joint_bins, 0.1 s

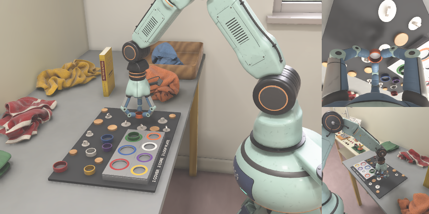R joints 39 23 110 8 40 -123, 350 -290 52, 1 -1 -100, 20 98 0, 29, tips 0 -23 132, 19 10 132, -20 11 132. Torso joints 279. Base. Camera 484 840 633, -17 -88 -44, -98 20 -3

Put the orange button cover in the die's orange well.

122 122 139 128 123 134 26 128 128 128 128 128 128 129 127 128 128 128 128 128
